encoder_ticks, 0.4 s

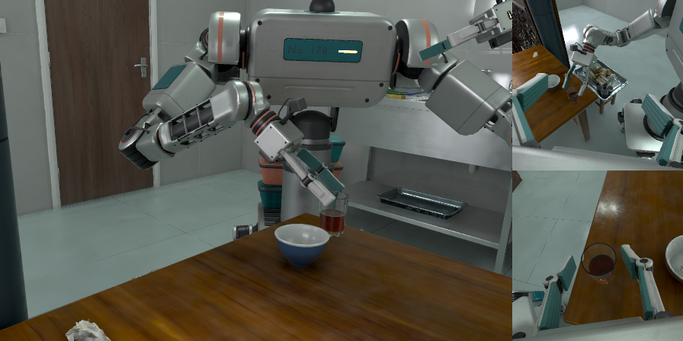R joints 44 32 -43 122 -145 80 -29, 533 -24 840, 30 71 -64, 92 -39 0, 76. L joints 49 42 8 130 -100 115 -62, 401 203 1127, 7 -90 -43, -98 1 -18, 144. Torso joints 207. Camera 1373 -193 1093, -97 2 -25, 1 100 3
2545,2414,1558,3438,396,2961,1722,76,2610,2525,2144,3524,913,3358,1345,144,207

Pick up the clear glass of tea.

2545,2411,1556,3437,394,2960,1723,36,2610,2525,2145,3524,913,3358,1345,144,207
